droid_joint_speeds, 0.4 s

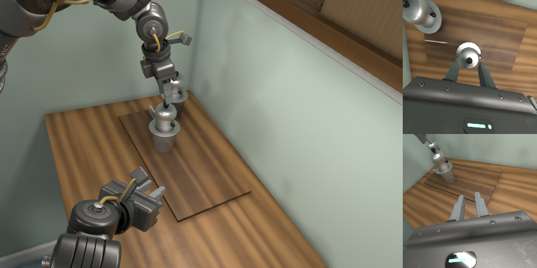R joints 68 -2 -55 101 -62 -33 -91, 495 215 159, 28 85 -46, 95 -31 0, 24. L joints 143 -7 117 112 47 29 12, 458 495 217, 19 12 -97, 52 -85 0, 40. Torso joints 649. Camera 587 -217 710, -2 76 -65, 98 13 13

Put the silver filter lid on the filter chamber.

[0.00, 0.00, 0.00, -0.02, 0.01, 0.00, -0.01, 0.79, 0.25, -0.25, -0.17, 0.28, -0.01, -0.38, -0.16, 0.64, 0.000]
